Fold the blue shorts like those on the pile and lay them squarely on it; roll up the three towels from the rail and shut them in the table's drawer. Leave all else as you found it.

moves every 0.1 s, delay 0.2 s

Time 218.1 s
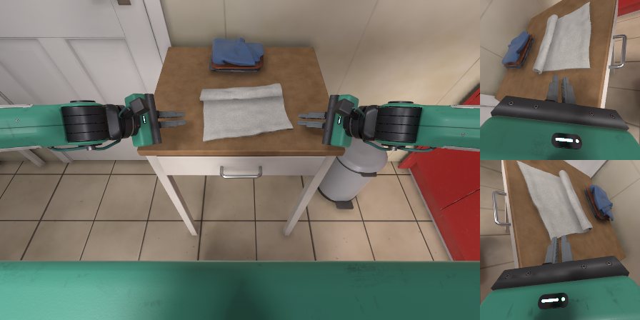C557 R537613354434552555513436576007e649550281 L462613353566551555514564424008e349552282 E500556

R504486497491508511533 L497486498492492489532
R502485498492507511500 L496487497491492489500
R503487499492507511500 L497487498491493489500
R503486499491507511500 L497487498491493489500
R503487498491508511500 L497487498491493489500
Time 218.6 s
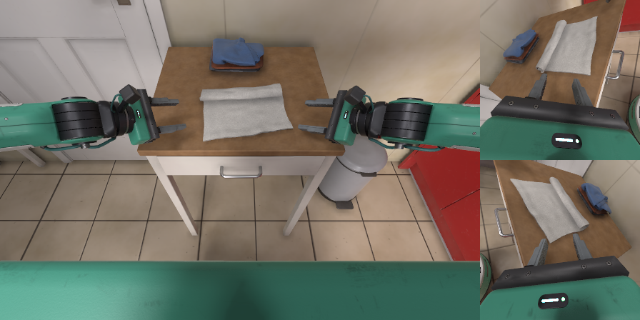C557 R538607354433548556531450581052e652552276 L460608353567548556532549419053e346553277 E500556

R503486498491508511500 L497486498491493489500
R503487498491507511500 L497486498491493489500
R503486498491506511500 L497486498492493489500
R503487498491506511500 L497487498491493488500
R503486498491507511500 L497487498491493488500
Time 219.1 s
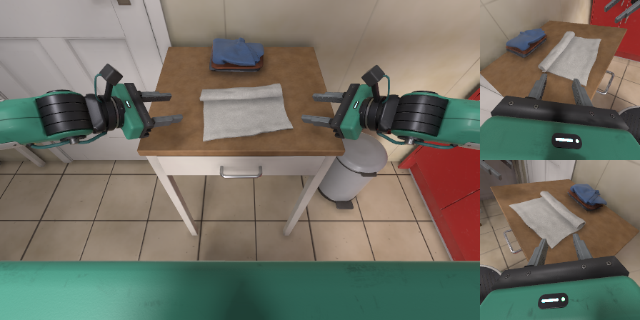C557 R540601353431544557550472582052e654552272 L459601353569544558551527418053e344554272 E500556

R503486498492507511500 L497486498491494489500
R503487498491506512500 L497486498491494489500
R503487498491506512500 L497486498491494489500
R503487498492506511500 L497488498492495489500e499498495
R502492498495503506500 L499492498495497493500
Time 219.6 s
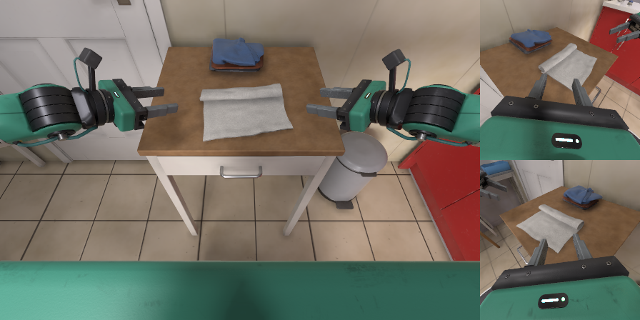C557 R541595353430540558562495578052e655553268 L457595352570540559563504422053e343555269 E500556

R500497499498501502500
hold
hold
hold
L500499499500500499500
